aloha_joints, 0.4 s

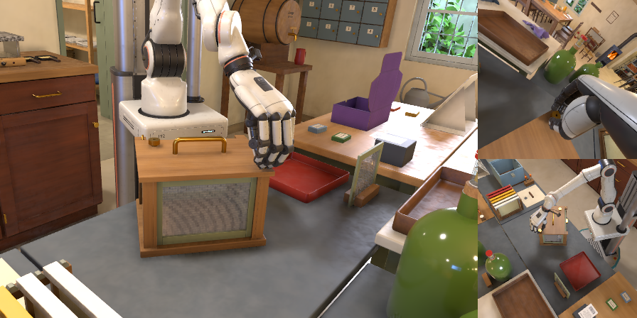R joints 3 8 120 32 27 -64, 610 44 951, -1 0 -100, 93 37 -1, 18, tips 22 49 175, 30 87 177, 6 89 178, -18 85 173, -39 87 155. Torso joints 495. Base. Camera 1295 -445 1282, -79 48 -38, 49 87 8
[0.059, 0.135, 2.088, 0.563, 0.480, -1.118, 0.13, 0.022, 0.049, 0.175, 0.030, 0.087, 0.177, 0.006, 0.089, 0.178, -0.018, 0.085, 0.173, -0.039, 0.087, 0.155, 0.495, 0.000, 0.000, 0.000]

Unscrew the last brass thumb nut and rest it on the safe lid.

[0.157, 0.263, 1.914, 0.580, 0.922, -1.822, 0.02, 0.019, 0.061, 0.171, 0.030, 0.081, 0.176, 0.007, 0.083, 0.175, -0.018, 0.085, 0.173, -0.039, 0.087, 0.155, 0.496, 0.000, 0.000, 0.000]
